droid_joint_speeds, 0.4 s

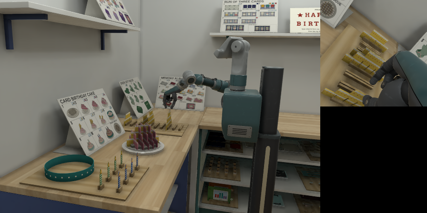R joints 91 92 -73 127 75 -72 40, 449 -334 153, 7 0 -100, 100 -5 7, 11, tips 15 28 124, 15 65 126, 6 44 75, -9 40 66, -22 39 59. Torso joints 533. Base. Camera 84 1333 504, 24 -95 -20, -97 -25 2

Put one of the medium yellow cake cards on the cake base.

[-0.06, 0.04, -0.04, 0.02, -0.07, 0.08, 0.06, 0.88, 0.000, 0.000, 0.000, 0.000, 0.000, 0.000, 0.000, 0.000, 0.000, 0.000, 0.000, 0.000, 0.000, 0.000, 0.000, 0.000, 0.000, 0.000, 0.000]
